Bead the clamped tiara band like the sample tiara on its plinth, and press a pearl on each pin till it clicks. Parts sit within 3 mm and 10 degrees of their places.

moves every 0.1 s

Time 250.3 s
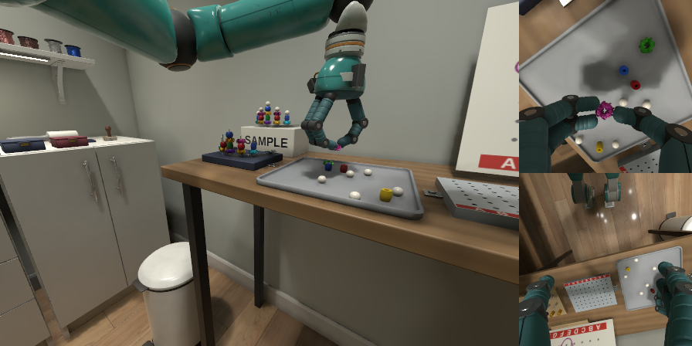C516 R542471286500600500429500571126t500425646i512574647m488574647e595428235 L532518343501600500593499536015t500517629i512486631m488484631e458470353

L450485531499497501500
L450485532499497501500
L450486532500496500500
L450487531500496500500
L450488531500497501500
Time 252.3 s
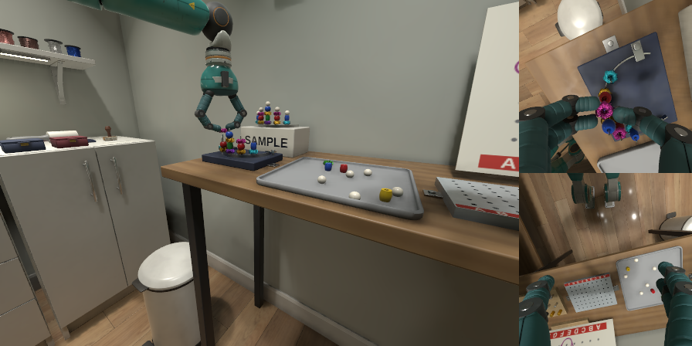C516 R542471286500600500429500571126t500425646i512574647m488574647e595428235 L477514378500600500587500549015t500517629i512486631m488484631e415449335

L500509500
L500510500
L501509500
L500507500
Lt500499500m500501500
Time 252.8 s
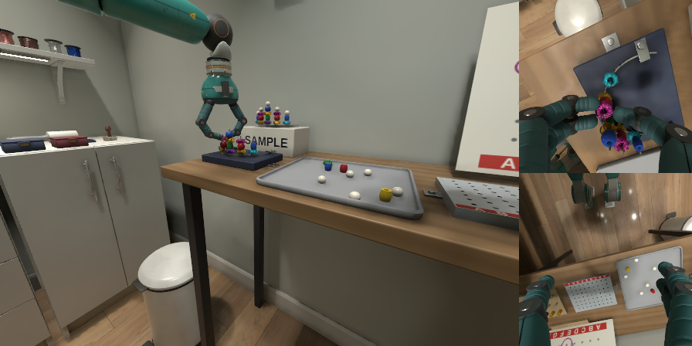C516 R542471286500600500429500571126t500425646i512574647m488574647e595428235 L477519378501600500587500549015t500517629i512486631m488484631e415450336

Lt500501500i500499500m500499500
Lt500503500i500497500m500498500
Lt500504500i500496500m500496500
Li500495500
hold
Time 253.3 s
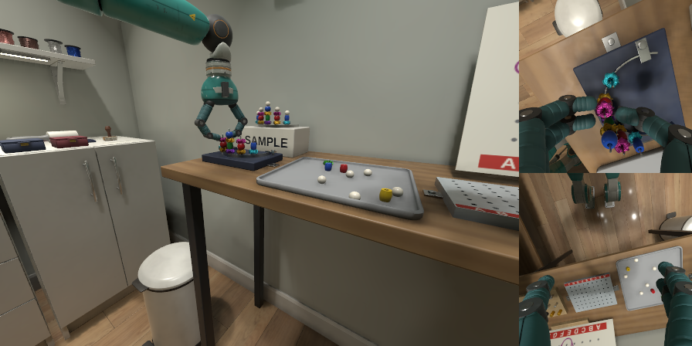C516 R542471286500600500429500571126t500425646i512574647m488574647e595428235 L477519378501600500587500549022t500521629i512482631m488481631e415449336

Li500498500
hold
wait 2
L501488500
L505476498t500496500i500504500m500504500
L521476491500501500500t500496499i500503499m500503499
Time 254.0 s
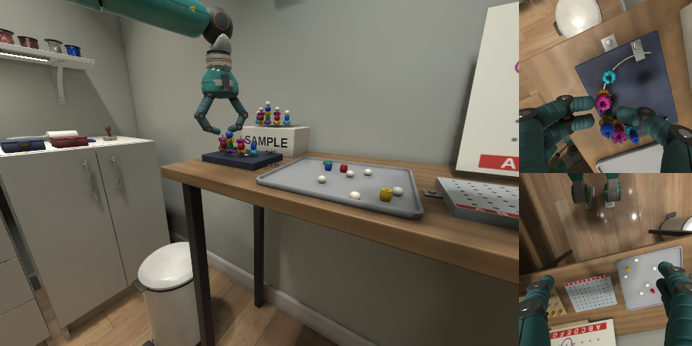C516 R542471286500600500429500571126t500425646i512574647m488574647e595428235 L477514378501600500587499549023t500520629i512481631m488481631e415449335

L540483484500503500500t500497500i500503500m500503500
L551494480500504501500t500496498i500503498m500503498e530521523
L555503479500503501500t500492496i500507497m500507497e538521524
L555508478500503500500t500501500i500501500m500501500
L554512478499503500500t500498499i500504499m500503499
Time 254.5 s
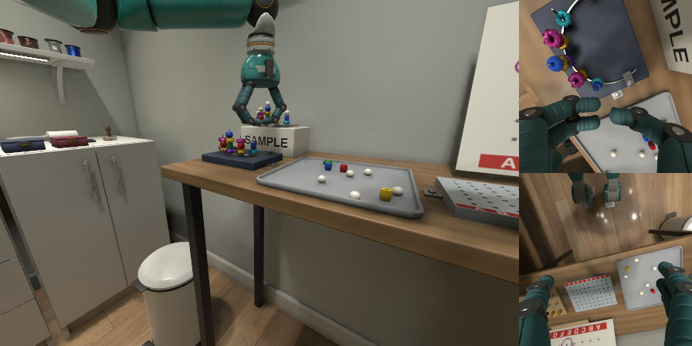C516 R542471286500600500429500571126t500425646i512574647m488574647e595428235 L504511367500600500590500544009t500513627i512487629m488487629e432460347

L555514479499503500500t500504503i500497502m500497502
L554516480500504500500t500502502
L550517480
L544518482500503499500
L533518487500503499500
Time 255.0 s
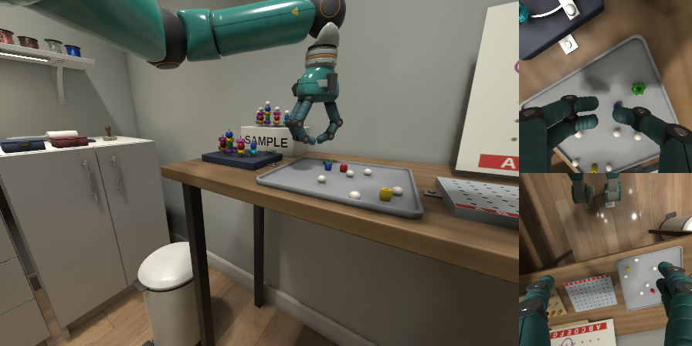C516 R542471286500600500429500571126t500425646i512574647m488574647e595428235 L532520356500600500592500538015t500516629i512484630m488484630e458471353

L522516492
L511509496
L503503499
hold
L499500500500501500500
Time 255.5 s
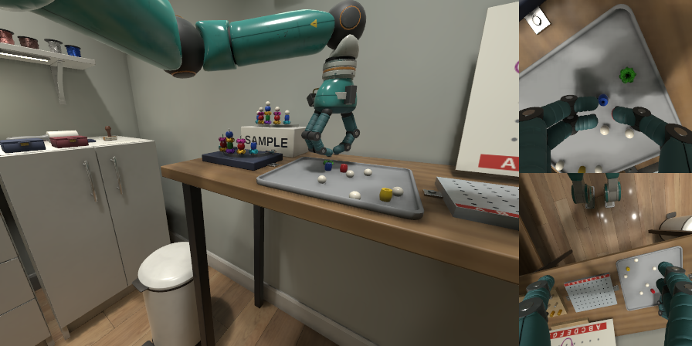C516 R542471286500600500429500571126t500425646i512574647m488574647e595428235 L538524354500600500593500537015t500516629i512484631m488484630e463474353

L500500500
hold
L500501500
L500508500
L500515500
L500516500
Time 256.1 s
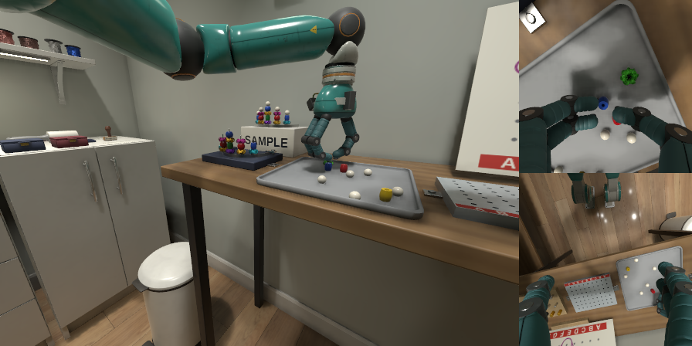C516 R542471286500600500429500571126t500425646i512574647m488574647e595428235 L538528354500600500593500536015t500516629i512484631m488484630e463475353

L500514500
L500511500
L500508500e499499500
hold
L500500500
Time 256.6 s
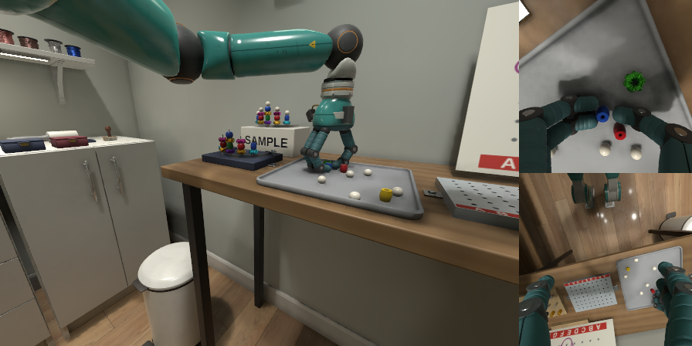C516 R542471286500600500429500571126t500425646i512574647m488574647e595428235 L538533354500600500593500536015t500516629i512484631m488484630e463477352

hold
Lt500494500i500505500m500505500
hold
Li500505500m500505500
Lt500497500i500505500m500505500
Lt500501499i500501499m500501499
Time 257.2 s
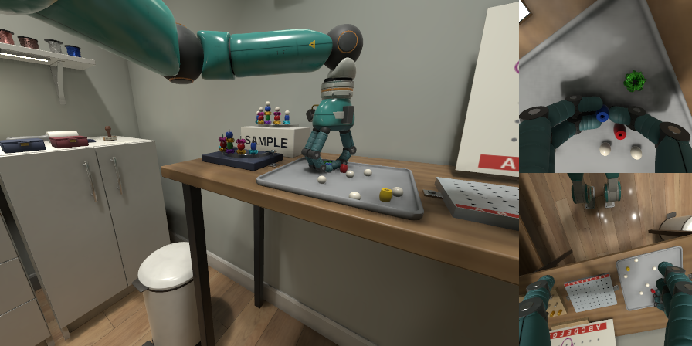C516 R542471286500600500429500571126t500425646i512574647m488574647e595428235 L538533354500600500593500536005t500512630i512489631m488489631e463477352

Lt500500499
L499497501t500499498
L496490502500501500500t500497499i500501500m500502500
L488482505500502500500i500502500m500502500
L477477511500503500500t500498500
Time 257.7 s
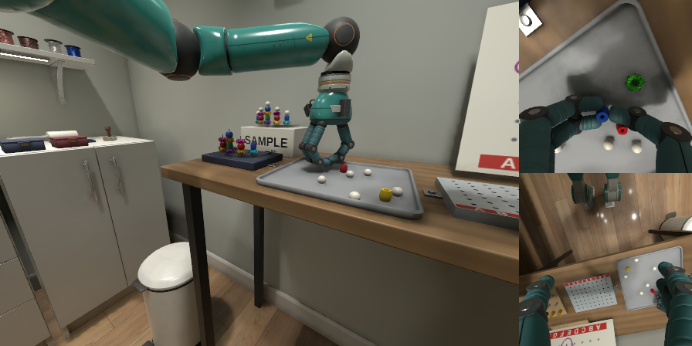C516 R542471286500600500429500571126t500425646i512574647m488574647e595428235 L535529355500600500594500535005t500511629i512489631m488489631e460474353

L468475516500505500500
L460477520500506500500
L456479521500506500500
L454482522500506500500
L454484523500506500500
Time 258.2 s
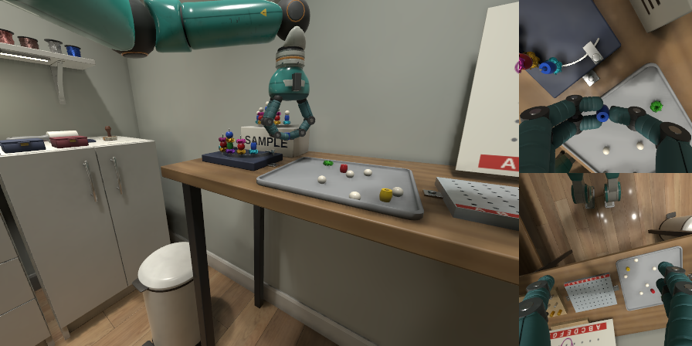C516 R542471286500600500429500571126t500425646i512574647m488574647e595428235 L514516366501600500597499525005t500512630i512489631m488489631e440465350

L454485523500506501500
L453487523500507501500
L452488524500507500500
L453490523500506500500
L456493522500506501500
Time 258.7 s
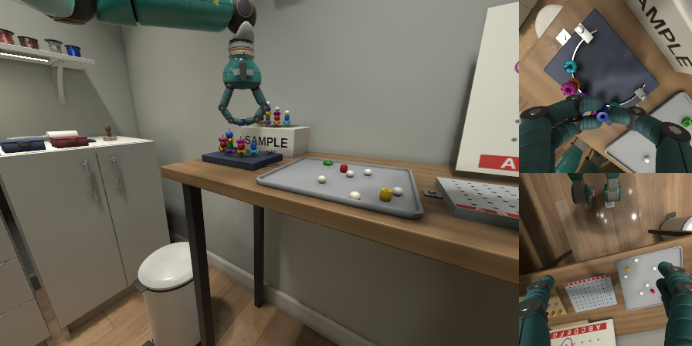C516 R542471286500600500429500571126t500425646i512574647m488574647e595428235 L490510377501600500599499514005t500512630i512489631m488489631e422455342

L463498519500505501500
L473503514501504500500
L483504508501503500500
L493502503
hold
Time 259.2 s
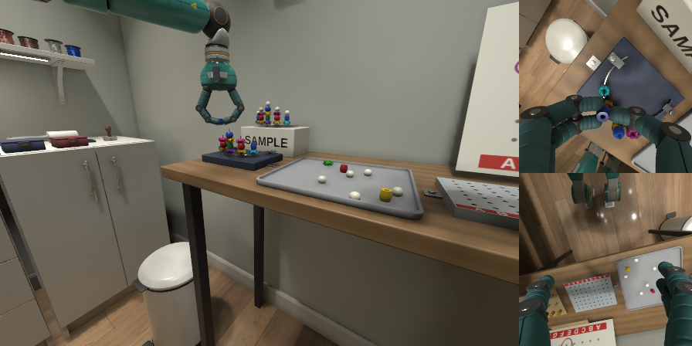C516 R542471286500600500429500571126t500425646i512574647m488574647e595428235 L475510385501600500600499506005t500512630i512489631m488489631e417450337

hold
L501508500
L501516501
L501518501
L500515500
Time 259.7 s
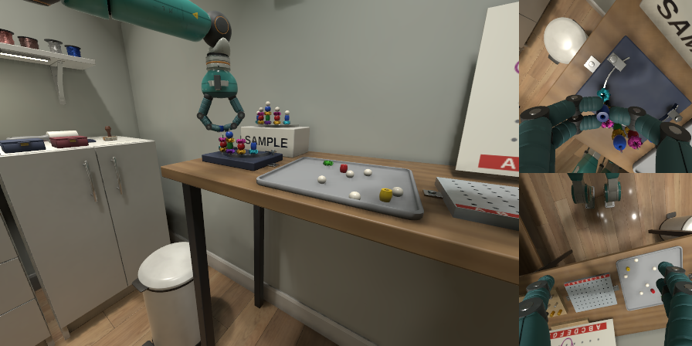C516 R542471286500600500429500571126t500425646i512574647m488574647e595428235 L475515385500600500600500506005t500512630i512489631m488489631e417452338

L500512499
L500509500500500500500
L500510500
L500512501
L500511500
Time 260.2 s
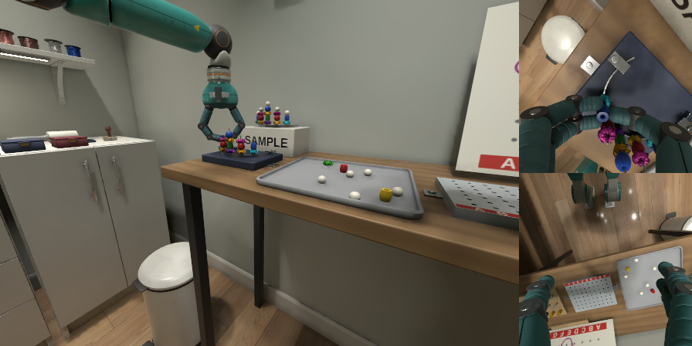C516 R542471286500600500429500571126t500425646i512574647m488574647e595428235 L475522385500600500600500506005t500512630i512489631m488489631e417453338

L500508500t500499499
Lt500499500i500501500m500501500
Lt500501500i500499500m500499500
L500500500t500502500i500498500m500498500
Lt500504500i500496500m500496500
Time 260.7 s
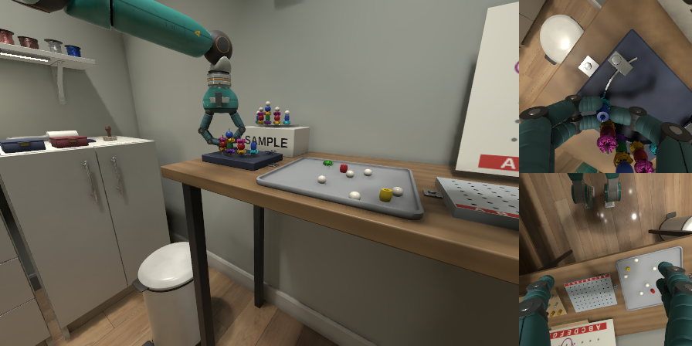C516 R542471286500600500429500571126t500425646i512574647m488574647e595428235 L475524385500600500600500506007t500512630i512489631m488489631e417453338

Lt500504500i500496500m500496500
hold
hold
hold
hold
L500487500
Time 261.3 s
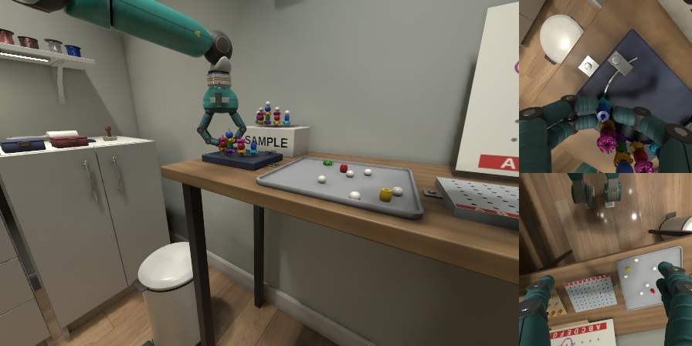C516 R542471286500600500429500571126t500425646i512574647m488574647e595428235 L475523385500600500600500506015t500517630i512484631m488484631e417453338

L502474497500499500500
L513467487500493500500
L525468475499487500500
L534477466499483500500
L540489461499481500500
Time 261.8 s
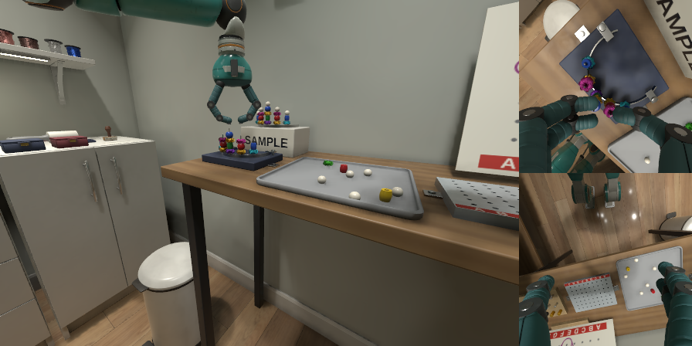C516 R542471286500600500429500571126t500425646i512574647m488574647e595428235 L487508373500600500596500527015t500517630i512484631m488484631e419452339

L542497459499480500500e519510513
L542502459500480500500
L543506458500480499500
L542510458499480499500
L541513460499481500500
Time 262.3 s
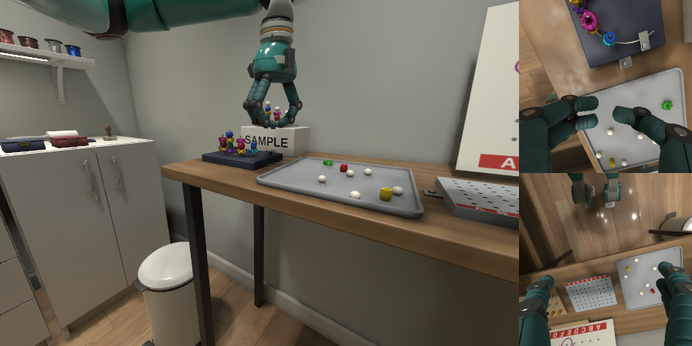C516 R542471286500600500429500571126t500425646i512574647m488574647e595428235 L510511350500600500580499560015t500517630i512484631m488484631e433460347

L540516461499481500500
L538520463499481500500e542516510
L532523468499483499500
L523523477500487499500
L513521487500491500500
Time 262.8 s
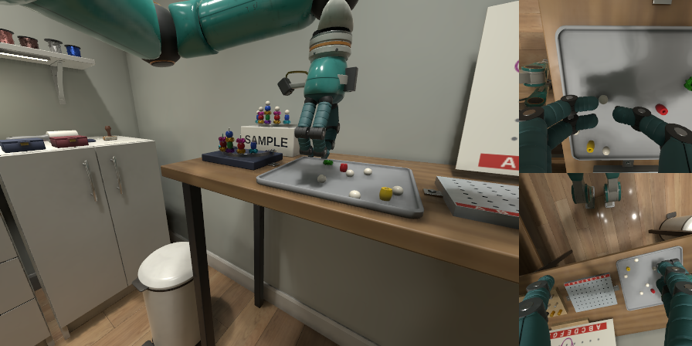C516 R542471286500600500429500571126t500425646i512574647m488574647e595428235 L526521334500600500560500580015t500517630i512484631m488484631e454469353

L505513495500495500500
L501504499
hold
L500500500
L500502500
L501508501
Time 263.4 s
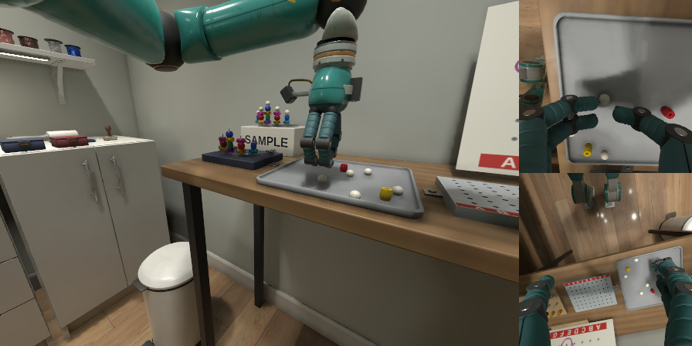C516 R542471286500600500429500571126t500425646i512574647m488574647e595428235 L528524333500600500557500582015t500517630i512484631m488484631e455471353

L501515501499500500500
L500516501
L500514501
L500510500
L500507500t500494500i500505500m500505500
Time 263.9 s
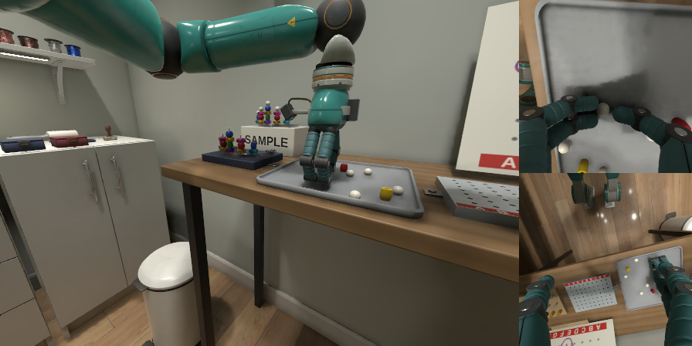C516 R542471286500600500429500571126t500425646i512574647m488574647e595428235 L528532333500600499557500582015t500517630i512484631m488484631e455475353

L500504500
Lt500494500i500506500m500506500
Lt500496500i500505500m500505500
Lt500501499i500501499m500501499
Lt500500498
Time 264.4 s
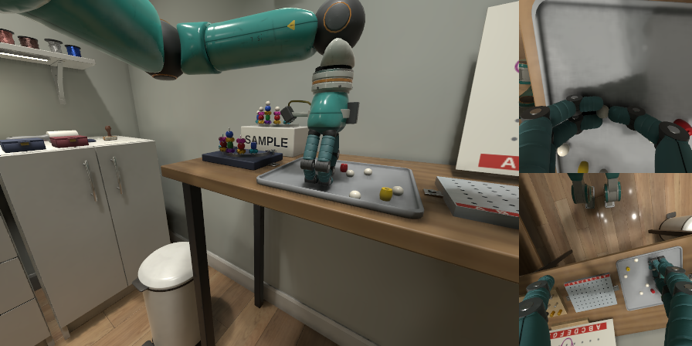C516 R542471286500600500429500571126t500425646i512574647m488574647e595428235 L528532333500600499557500582005t500512630i512489631m488490631e455475353

L499501501
L497494504500496500500t500498499i500502500m500501500
L493486508500492500500
L486479517500486499500
L478475525500481500500
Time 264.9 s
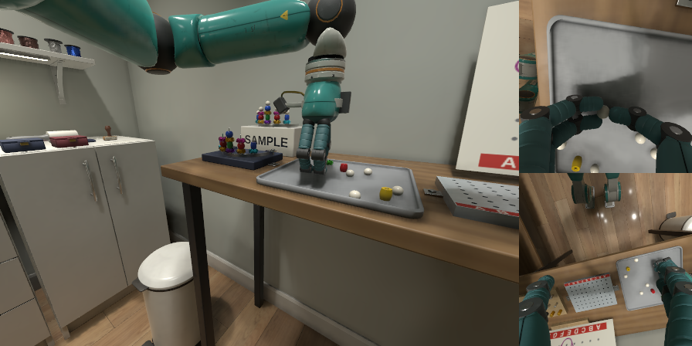C516 R542471286500600500429500571126t500425646i512574647m488574647e595428235 L525527337501600500546500589006t500512629i512489631m488489631e450472352

L472473532500478500500
L469473537500477500500
L467475539500476500500
L467477539500475500500
L468481538500475500500
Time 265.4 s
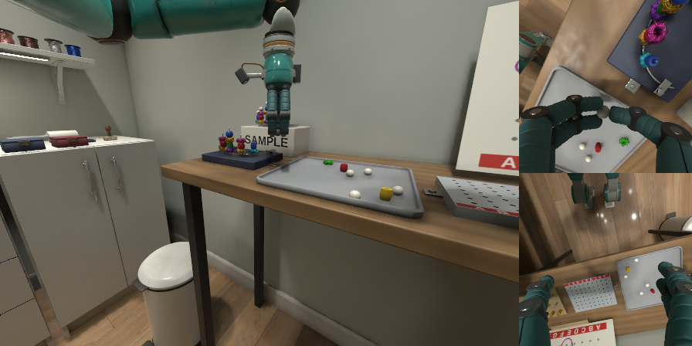C516 R542471286500600500429500571126t500425646i512574647m488574647e595428235 L508513357501600500503500600006t500512629i512489631m488489631e433461348

L470485536500477500500
L476493529500480500500
L483500520500484500500
L491502510500491501500
hold
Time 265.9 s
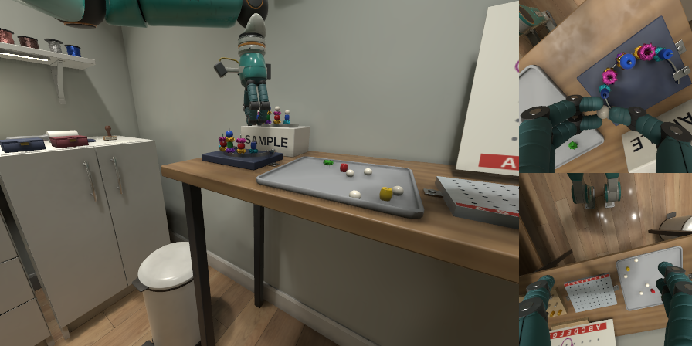C516 R542471286500600500429500571126t500425646i512574647m488574647e595428235 L496510371501600499470501595005t500512629i512489631m488489631e426457344

L501500500501500500500
hold
hold
L499509500
L499517500
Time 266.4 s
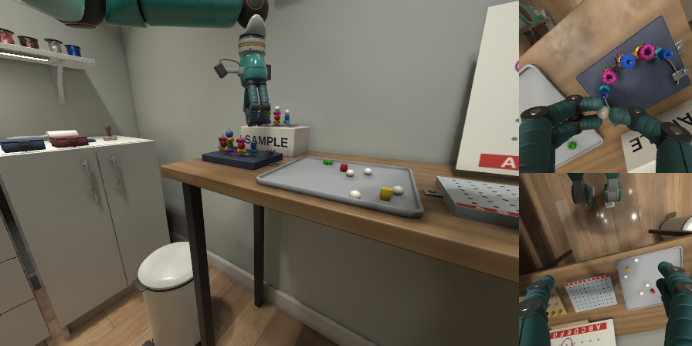C516 R542471286500600500429500571126t500425646i512574647m488574647e595428235 L496511371501600500470500595005t500512629i512489631m488489631e426457344

L499517500
L500514500
L500511500
L500508500t500499500i500501499
L500504500t500499500
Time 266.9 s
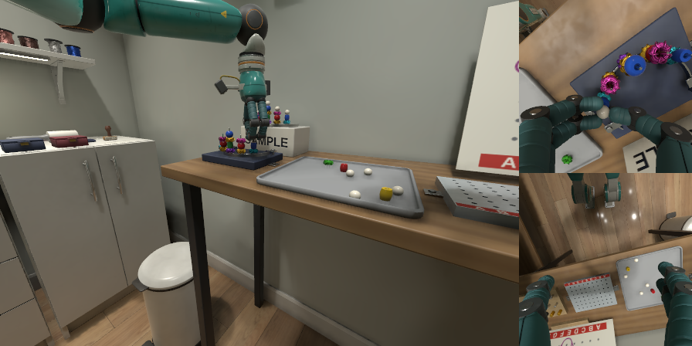C516 R542471286500600500429500571126t500425646i512574647m488574647e595428235 L496518371501600500470500595006t500512629i512489631m488489631e425458344

Lt500501500i500499500m500499500
Lt500502499i500498500m500497500
Lt500504499i500496500m500496500
Lt500504500i500496500m500496500
Lt500502500
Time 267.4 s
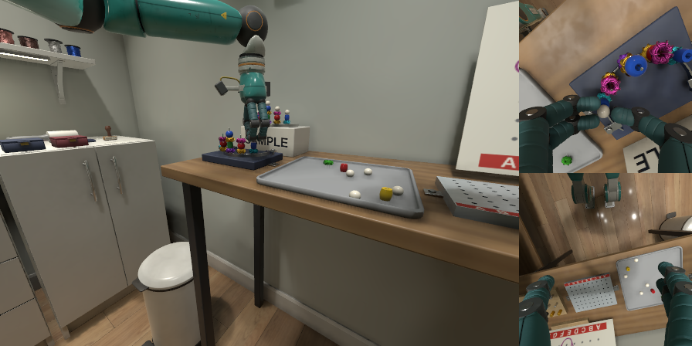C516 R542471286500600500429500571126t500425646i512574647m488574647e595428235 L496519371501600500470500595013t500516629i512486631m488486631e425458344

hold
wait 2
L500498500t500501501
L500496500t500495501i500505500m500505500
hold
Lt500495500i500506500m500505500
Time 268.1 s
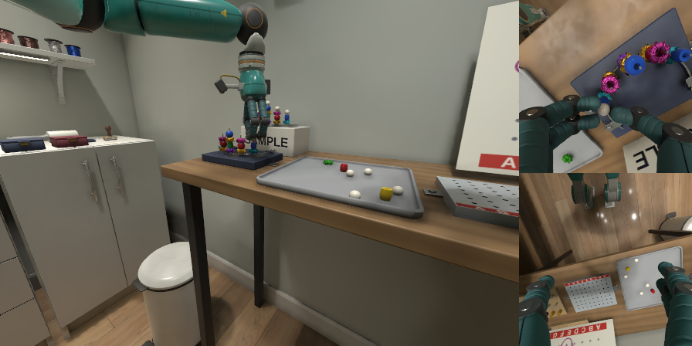C516 R542471286500600500429500571126t500425646i512574647m488574647e595428235 L496518371501600500470500595011t500514630i512487631m488486631e425458344

Lt500496500i500506500m500506500
Lt500497500i500506500m500506500
Lt500501499i500501499m500506499
Lt500499498i500502498m500501498
L500501500t500497497i500503497m500501497
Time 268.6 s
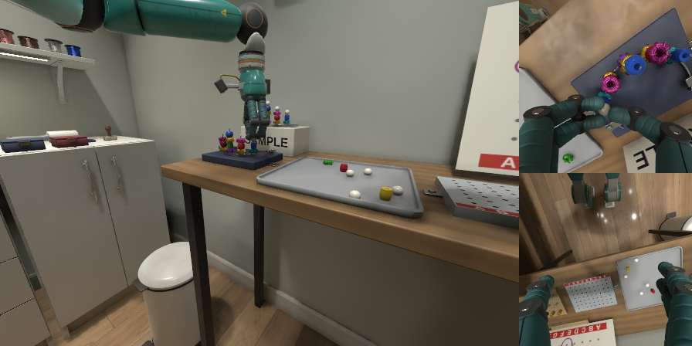C516 R542471286500600500429500571126t500425646i512574647m488574647e595428235 L496517371501600500470500595003t500512629i512491631m488493631e425458344

Lt500498499i500503498m500499499
L501503500
L501505500
L500508500
L500511500
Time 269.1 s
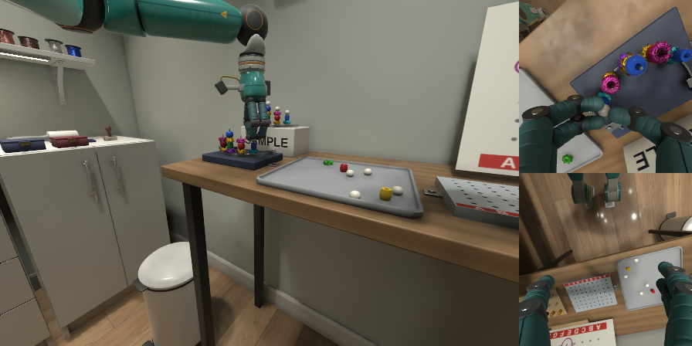C516 R542471286500600500429500571126t500425646i512574647m488574647e595428235 L496518371501600501470500595003t500511629i512491631m488492630e425458344

L500511500t500497499m500500501
L500512500i500503499
Lt500498500
Lt500498500m500501501
hold
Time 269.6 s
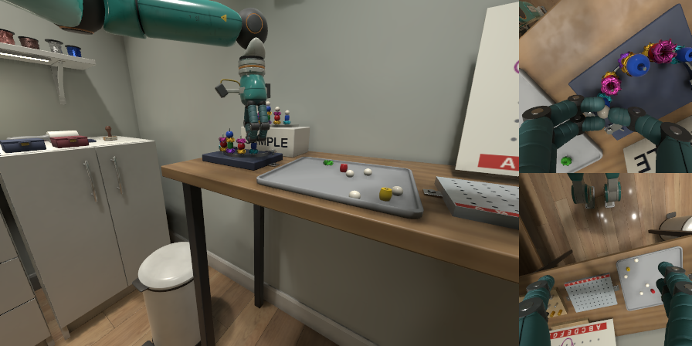C516 R542471286500600501429500571126t500425646i512574647m488574647e595428235 L497519371501600501470499595002t500511628i512491630m488492628e425459344

hold
L500504500
L500499500e501497500
L500495500e502495500
L500493499
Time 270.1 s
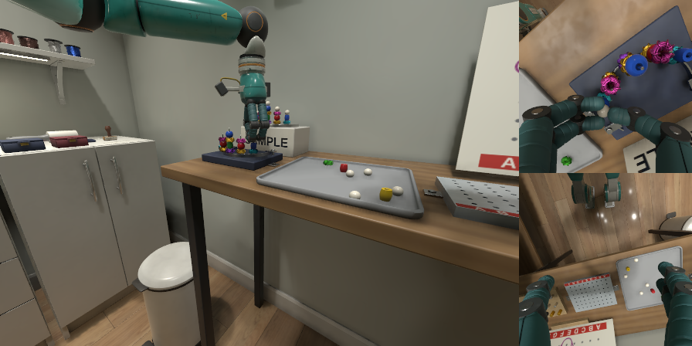C516 R542471286500600500429500571126t500425646i512574647m488574647e595428235 L496519371500600500470500595002t500511629i512491631m488492629e426458344

L500494499i500504498m500502500
Lt500497499i500505497m500503499
hold
Li500506496
Li500504497
Lt500499500i500501499m500501500
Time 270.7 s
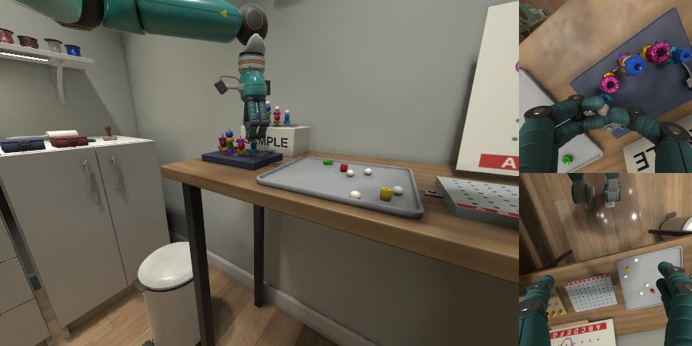C516 R542471286500600500429500571126t500425646i512574647m488574647e595428235 L496518370501600500470500595002t500511629i512491633m488493631e425457344

Lt500501500i500499500m500499500
Lt500503500i500498500m500497500
Lt500504499i500496499m500495499
Lt500505500i500495500m500495499
Li500494499m500493499
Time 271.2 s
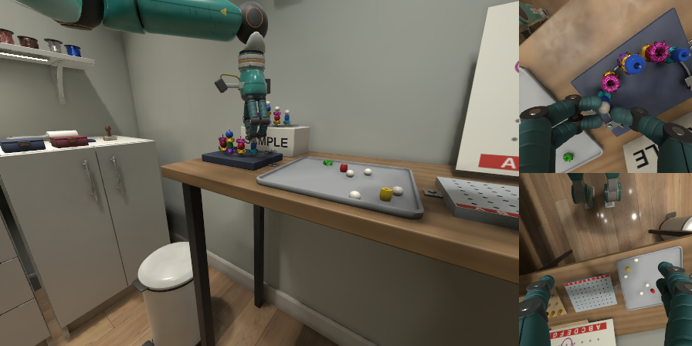C516 R542471286500600500429500571126t500425646i512574647m488574647e595428235 L496517370501600500470500595010t500515629i512487632m488489631e425457344

Li500496499m500495500
Li500499498
hold
hold
hold
L501489500
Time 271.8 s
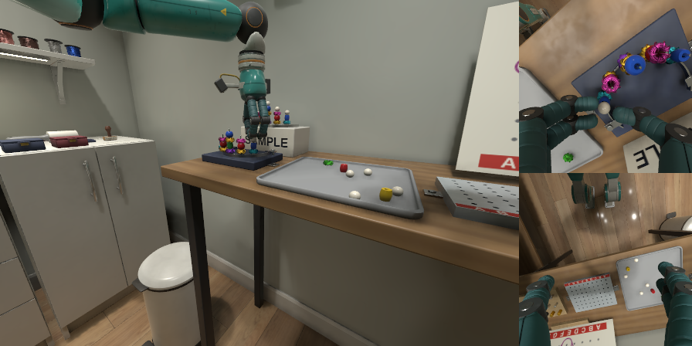C516 R542471286500600500429500571126t500425646i512574647m488574647e595428235 L496517370501600500470500595015t500517630i512484631m488484631e425457344

L505478498500501500500
L522482490500503500500
L540492481499504501500
L549500478500505501500
L551505478500505500500
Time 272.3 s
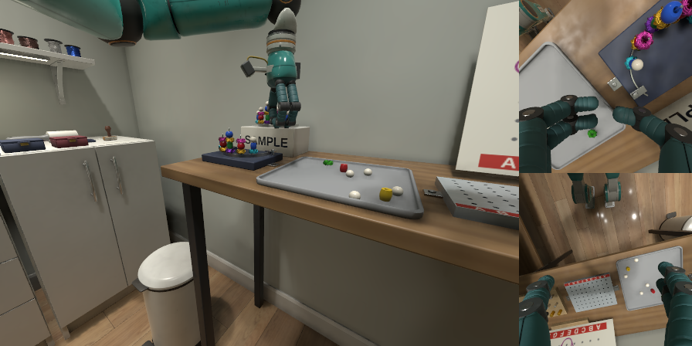C516 R542471286500600500429500571126t500425646i512574647m488574647e595428235 L514511363500600500476500597015t500517630i512484631m488484631e438462349

L551509477500505500500
L551511477500505500500
L550512477500505500500e547510503
L549513477500505499500
L546514479500504499500
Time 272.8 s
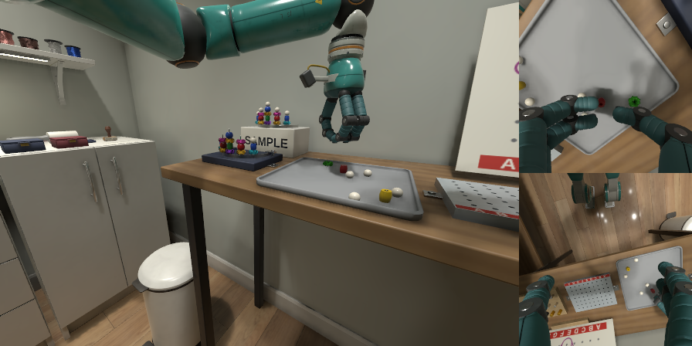C516 R542472286500600500429500571126t500425646i512574647m488574647e595428235 L541518350500600500486500599015t500517630i512484631m488484631e465470352

L541517481500504500500
L531516486500504500500
L521514490500503499500
L510508495
L503503499
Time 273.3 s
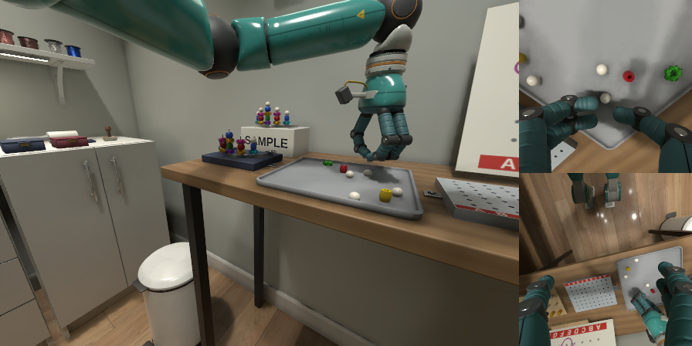C516 R542472286500600500429500571126t500425646i512574647m488574647e595428235 L554524344500600500490500600015t500517630i512484631m488484631e479475350

hold
hold
L499508501
L498516501
L499517501
L500514501501500500500
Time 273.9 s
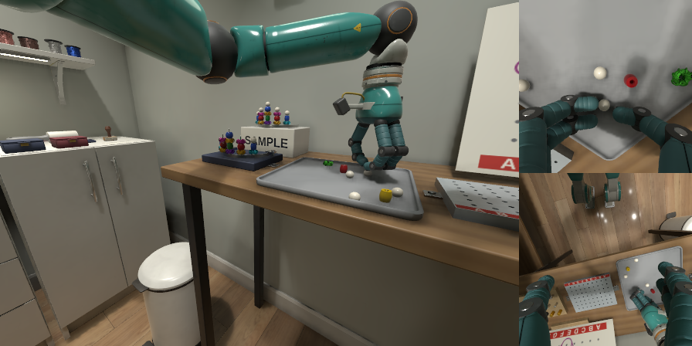C516 R542472286500600500429500571126t500425646i512574647m488574647e595428235 L554530344501600500490501600015t500517630i512484631m488484631e479477350

L500510500
L500507500t500495500i500504500m500505500
L500504500t500494500i500505500
Li500505500m500505500
Lt500496500i500505500m500505500
